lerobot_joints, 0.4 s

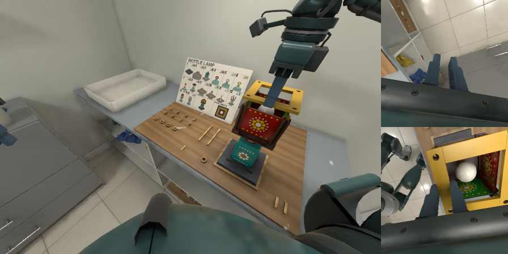R joints 132 63 -97 117 -58 108 16, 335 -264 348, 0 1 -100, 67 -75 0, 21. L joints 115 73 -90 109 -75 109 -133, 380 359 293, 0 0 -100, -15 99 0, 16. Torso joints 355. Base. Head -12 43. Camera 111 -17 508, 72 -15 -68, -21 -98 0
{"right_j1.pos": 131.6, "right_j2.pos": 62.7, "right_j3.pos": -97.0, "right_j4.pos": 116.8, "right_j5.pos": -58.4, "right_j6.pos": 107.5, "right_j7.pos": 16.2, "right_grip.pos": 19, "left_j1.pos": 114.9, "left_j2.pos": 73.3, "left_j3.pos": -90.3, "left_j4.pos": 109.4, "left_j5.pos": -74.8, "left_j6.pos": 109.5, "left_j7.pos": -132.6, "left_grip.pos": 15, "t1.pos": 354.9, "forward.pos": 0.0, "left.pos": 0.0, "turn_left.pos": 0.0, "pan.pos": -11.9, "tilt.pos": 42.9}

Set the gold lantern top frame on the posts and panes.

{"right_j1.pos": 131.4, "right_j2.pos": 63.7, "right_j3.pos": -96.9, "right_j4.pos": 118.5, "right_j5.pos": -58.8, "right_j6.pos": 106.5, "right_j7.pos": 17.3, "right_grip.pos": 0, "left_j1.pos": 114.9, "left_j2.pos": 73.3, "left_j3.pos": -90.3, "left_j4.pos": 109.4, "left_j5.pos": -74.8, "left_j6.pos": 109.5, "left_j7.pos": -132.6, "left_grip.pos": 15, "t1.pos": 354.9, "forward.pos": 0.1, "left.pos": 0.0, "turn_left.pos": 0.0, "pan.pos": -11.9, "tilt.pos": 42.9}
